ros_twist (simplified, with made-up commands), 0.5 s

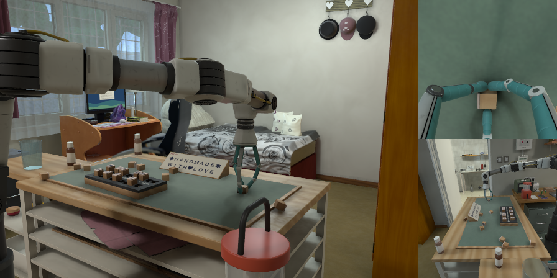R 691 -352 27, -4 -2 -100, -34 -94 3, 26, tips 0 -6 200, 6 4 200, -39 22 201. Base. Camera -362 -863 398, 84 52 -17, 53 -85 0

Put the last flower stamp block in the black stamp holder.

twist: {linear: {x: 0.007, y: 0.002, z: 0.044}, angular: {x: -0.12, y: -0.02, z: 0.00}}
gripper: {position: 0.025}
thumb: {thumb_x: 0.000, thumb_y: 0.000, thumb_z: 0.000}
index: {index_x: 0.000, index_y: 0.000, index_z: 0.000}
middle: {middle_x: 0.003, middle_y: 0.000, middle_z: -0.002}
cmd_vel: {linear: {x: 0.000, y: 0.000}, angular: {z: 0.000}}
